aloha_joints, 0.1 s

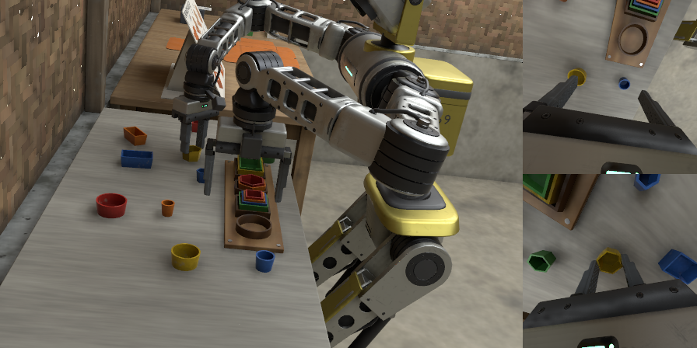R joints 99 35 -109 106 -87 75 -69, 418 -126 35, 0 0 -100, 66 75 0, 41. L joints 103 77 -93 130 -81 96 -37, 320 292 131, 0 0 -100, -100 0 0, 110. Torso joints 336. Base. Camera 399 1233 581, -10 -91 -40, -99 5 14
[1.804, 1.351, -1.623, 2.269, -1.414, 1.675, -0.648, 1.00, 1.721, 0.615, -1.907, 1.857, -1.525, 1.300, -1.199, 0.37, 0.336, 0.000, 0.000, 0.000]

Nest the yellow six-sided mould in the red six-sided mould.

[1.804, 1.351, -1.623, 2.269, -1.414, 1.675, -0.648, 1.00, 1.755, 0.618, -1.881, 1.872, -1.490, 1.336, -1.193, 0.34, 0.336, 0.000, 0.000, 0.000]
